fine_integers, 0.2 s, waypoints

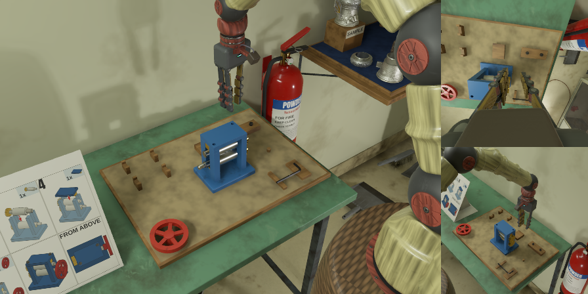R 664 -147 199, -1 1 -100, -1 -100 -1, 30. Base. Camera -43 548 880, 56 -51 -65, -69 -73 -2
66391,-14677,19945,-31343,106,111,2963,0,0,0

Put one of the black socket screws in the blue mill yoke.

67726,-16617,17627,-30843,-5750,2,2966,21,2,0
